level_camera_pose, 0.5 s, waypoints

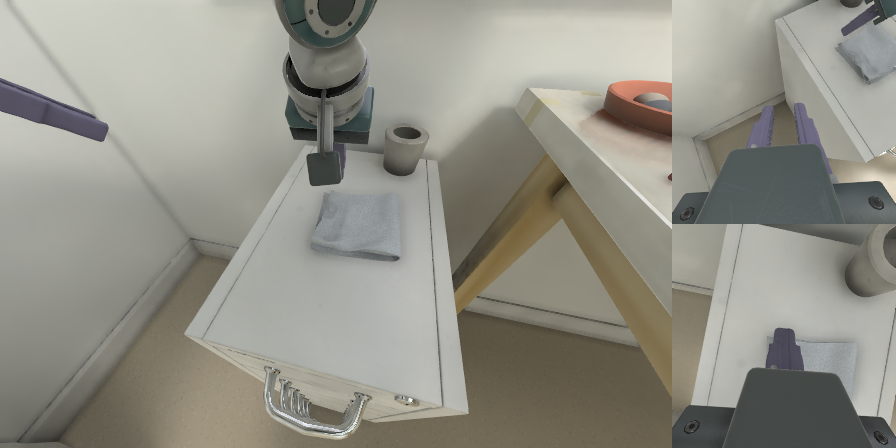R 1 199 288, 5 89 45, 99 1 -12, 0. L -236 90 208, 39 74 54, 81 0 -59, 22. Head -32 48. Camera 249, 0 74 67, 100 0 0
R500550322505589545599501488000 L441523302539574554581500441022 E500500

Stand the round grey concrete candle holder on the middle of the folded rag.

R523545324494578562600501508063
